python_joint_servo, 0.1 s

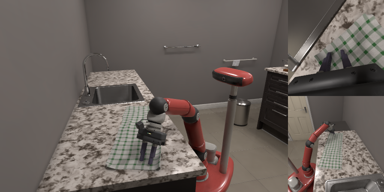R joints 7 18 2 52 3 82 -7, 627 -38 927, 48 2 -88, 4 -100 0, 30. Torso joints 183. Camera 1134 317 1415, -77 -54 -33, -57 82 -3
arm.servo_j([0.114, 0.310, 0.032, 0.903, 0.051, 1.434, -0.116])
arm.gripper.move(0.030)
torso.move(0.183)

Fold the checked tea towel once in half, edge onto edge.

arm.servo_j([0.099, 0.301, 0.054, 0.904, 0.060, 1.499, -0.157])
